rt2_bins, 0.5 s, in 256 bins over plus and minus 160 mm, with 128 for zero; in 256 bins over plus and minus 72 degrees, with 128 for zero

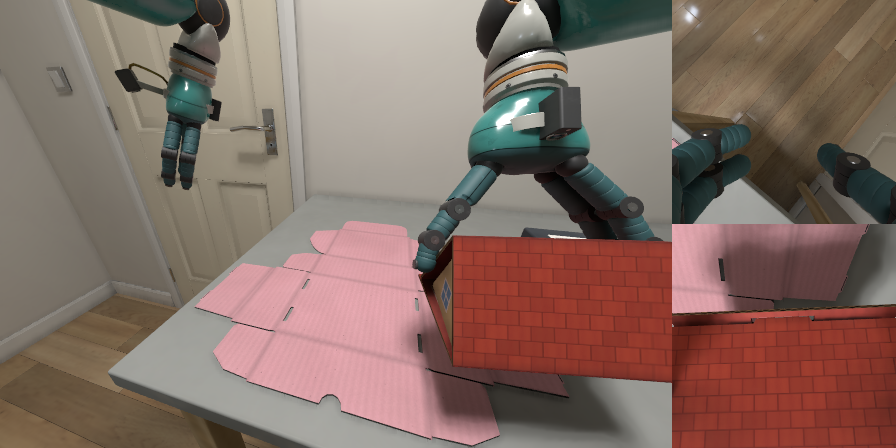R 377 -137 932, -49 -1 -87, 2 -100 -1, 126, tips 0 -85 140, 12 84 140, -12 87 139. L 557 316 964, -9 34 -93, 87 48 9, 46, tips 0 32 146, 12 -31 147, -12 -31 147. Base. Head 6 25. Camera 199 10 1049, 90 9 -42, 10 -99 0

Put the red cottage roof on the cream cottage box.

0 128 128 128 128 128 128 0 128 128 128 128 128 128 128 128 128 128 128 128 128 128 128 162 128 128 128 128 128 128 128 128 128 126 107 127 128 128
